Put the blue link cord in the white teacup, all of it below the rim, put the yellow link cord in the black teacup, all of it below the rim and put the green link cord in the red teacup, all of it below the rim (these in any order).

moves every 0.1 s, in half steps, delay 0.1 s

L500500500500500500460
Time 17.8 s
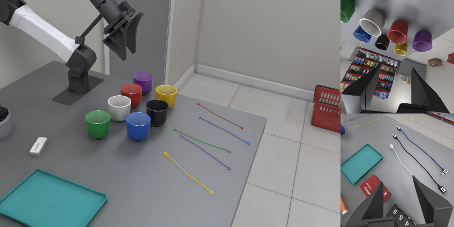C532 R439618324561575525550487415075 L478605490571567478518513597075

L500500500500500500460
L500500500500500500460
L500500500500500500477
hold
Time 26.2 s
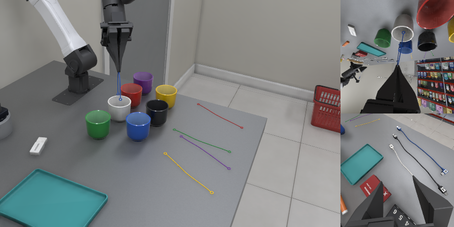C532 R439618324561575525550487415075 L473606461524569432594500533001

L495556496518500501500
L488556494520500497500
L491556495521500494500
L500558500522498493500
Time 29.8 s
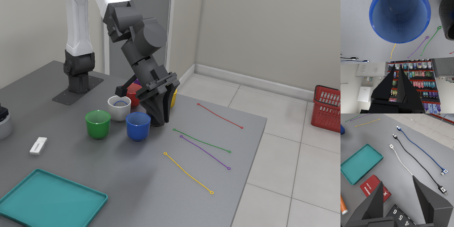C532 R439618324561575525550487415075 L509621422560568458562493578012

L572526419487474503500
L559538432492478506500
L536546455500488510500
L515544481505496514500
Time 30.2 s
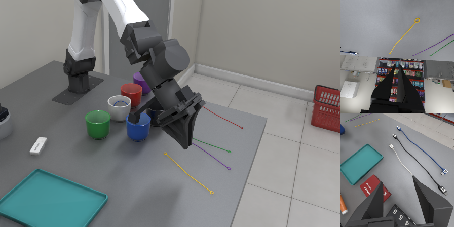C532 R439618324561575525550487415075 L521627409564567463550500587012

L501528492
hold
hold
L498520501501498502506
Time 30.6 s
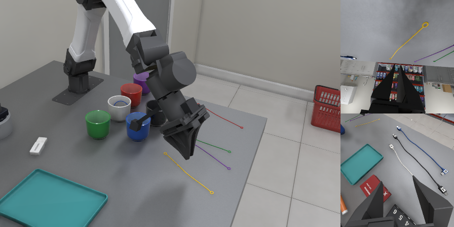C532 R439618324561575525550487415075 L521630408561570464551500586012

L492536499
L494552502
L494556499
L497550500
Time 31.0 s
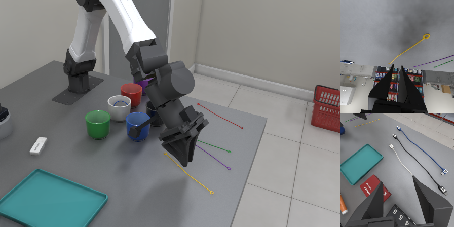C532 R439618324561575525550487415075 L520638408561571465550500587018

L499540498
L499526498
hold
hold
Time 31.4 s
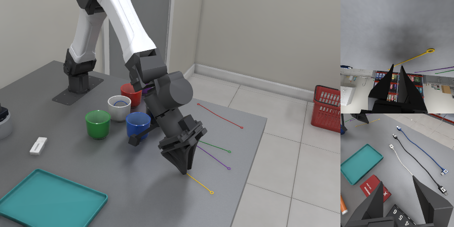C532 R439618324561575525550487415075 L520641407562570464550500587018

L497520502501500502487
hold
hold
hold
L496518505
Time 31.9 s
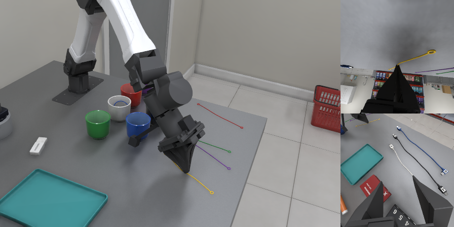C532 R439618324561575525550487415075 L520641407562569463550501587001

L496508505
L498492507
L496466511504500502500
L493434511502500499500
L490404520498500494500
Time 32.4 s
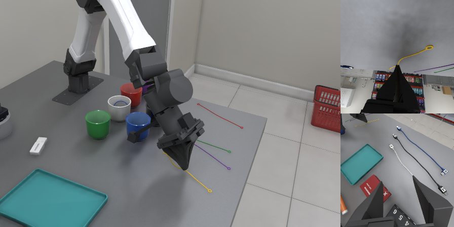C532 R439618324561575525550487415075 L519636409561572465550500586001

L490386536494500492500
L481382545493502491500
L477392556495500491500
L471410570498500494500
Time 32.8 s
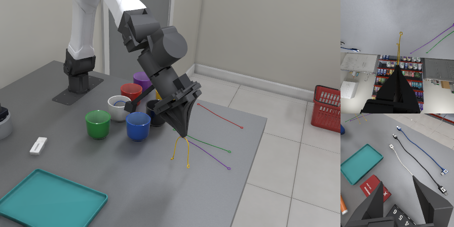C532 R439618324561575525550487415075 L516613417565566462550500586001

L465426583500500497500
L460446599
L457466604
L455486608502500503500
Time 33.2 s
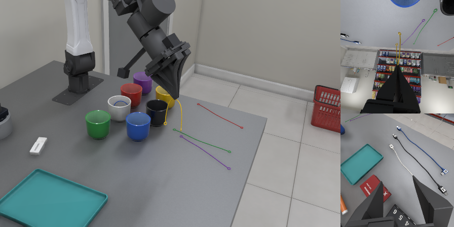C532 R439618324561575525550487415075 L509601435566565462550500587001

L456498607
L460504599501500504500
L465508583
L475506560
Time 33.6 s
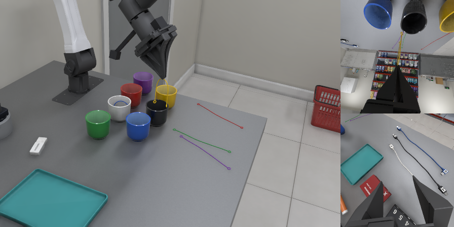C532 R439618324561575525550487415075 L503601452565566463550500587001

L483504541
L492502522501500502500
hold
hold
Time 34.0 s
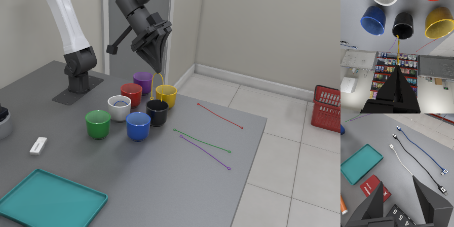C532 R439618324561575525550487415075 L500601459565567463550500587001

hold
hold
hold
hold
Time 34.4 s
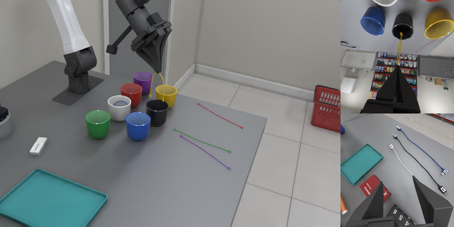C532 R439618324561575525550487415075 L500601459565567463550500587001

hold
hold
hold
hold
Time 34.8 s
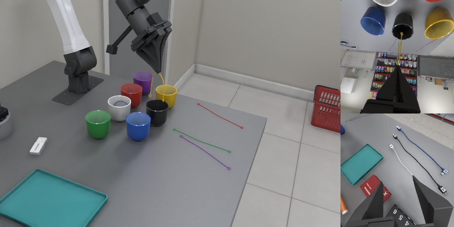C532 R439618324561575525550487415075 L500601459565567463550500587001

hold
hold
hold
L502514506504502505500
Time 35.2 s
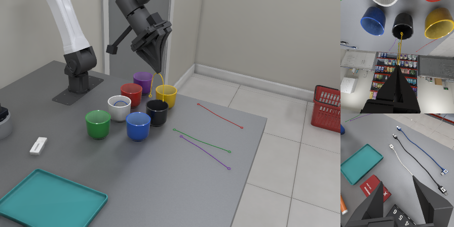C532 R439618324561575525550487415075 L500601459565567463550500587001

L503528508505502509500
L504544505507500512500
L501554502509500515500
L505560506506500518500
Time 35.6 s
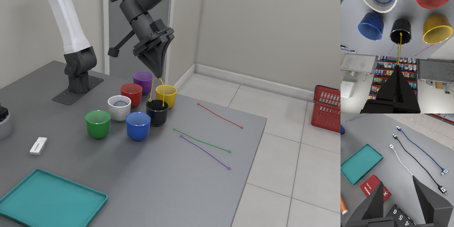C532 R439618324561575525550487415075 L501607460560571465550500587001

L509560511502500522500
L509560511497500522500
L505558504496502524500
L496552488493502523500
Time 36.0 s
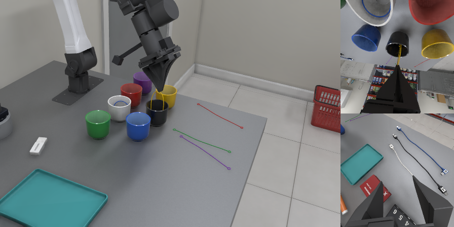C532 R439618324561575525550487415075 L502620461548580465550508586001

L490546475489502521500
L489546476488502517500
L495548486490500513500
L495546494492500509500
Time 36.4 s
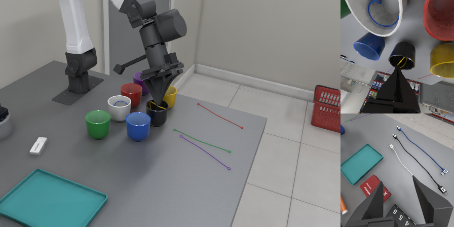C532 R439618324561575525550487415075 L501629457538583458549520585001

L497538500494500505500
L498524501495500504500
hold
L500504500
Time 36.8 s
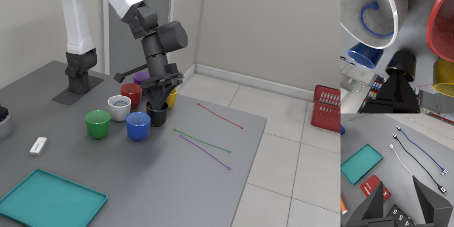C532 R439618324561575525550487415075 L501634457536582456549524584001

hold
hold
hold
hold
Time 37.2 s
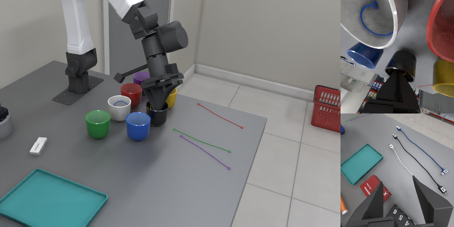C532 R439618324561575525550487415075 L501634457536582456549524584001

hold
hold
L500504500500500500508
hold
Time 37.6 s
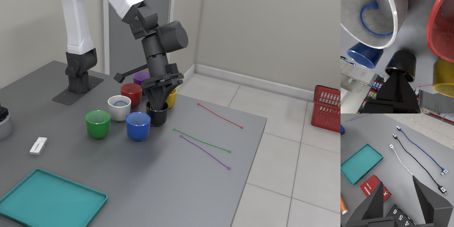C532 R439618324561575525550487415075 L501634457536582456549524584006

hold
hold
L498498501
L500482503
L501460502
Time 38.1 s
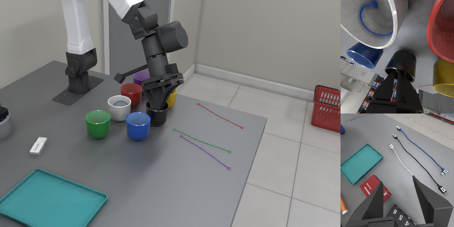C532 R439618324561575525550487415075 L500634457536582456549524584008

L503428500504500499500
L512418493510500497500
L538434478516498498500
L563466461520498500500
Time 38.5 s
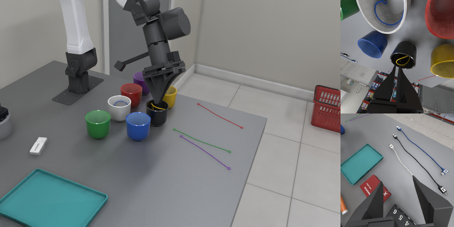C532 R439618324561575525550487415075 L502621456536584460549520585008

L582498452521498501500
L588520450521500501500
L586530451521500501500
L580542456521500504500
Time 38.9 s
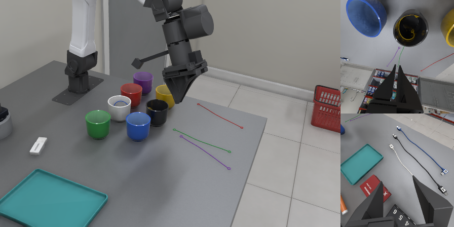C532 R439618324561575525550487415075 L519621447537589472548508587008

L561562465519500511500
L540572479516500518500
L520564490515500519500
L508544494511502517500
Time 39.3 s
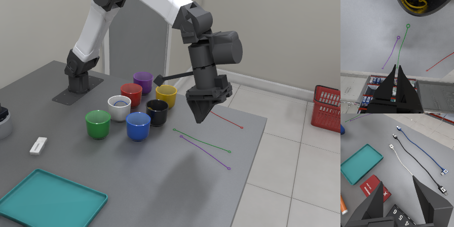C532 R439618324561575525550487415075 L530632441531593483547501588008

L503522500
hold
hold
L503514500501500502510
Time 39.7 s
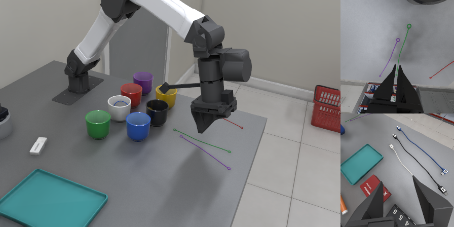C532 R439618324561575525550487415075 L531635440526595485548500588008

L506526501
L507534499
L506538501
L502538503
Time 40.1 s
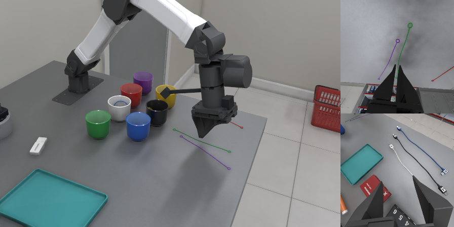C532 R439618324561575525550487415075 L532641440526596486548500588017

L498534504
L498522504
hold
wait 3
L500516503500500500487
